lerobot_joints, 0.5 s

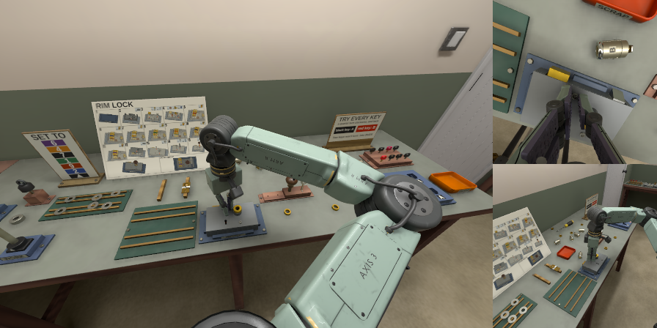R joints 66 99 -72 125 -72 99 -139, 595 -13 54, 0 0 -100, 36 -93 0, 9. Torso joints 547. Base. Camera 242 -14 490, 78 -13 -61, -16 -99 0
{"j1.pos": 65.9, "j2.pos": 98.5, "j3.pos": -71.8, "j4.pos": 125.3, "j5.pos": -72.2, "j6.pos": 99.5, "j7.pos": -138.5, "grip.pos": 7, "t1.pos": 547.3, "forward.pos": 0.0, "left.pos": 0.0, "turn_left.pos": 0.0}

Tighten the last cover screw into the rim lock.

{"j1.pos": 67.7, "j2.pos": 108.1, "j3.pos": -76.5, "j4.pos": 125.3, "j5.pos": -67.6, "j6.pos": 90.0, "j7.pos": -74.4, "grip.pos": 5, "t1.pos": 547.8, "forward.pos": 0.0, "left.pos": -0.1, "turn_left.pos": 0.0}
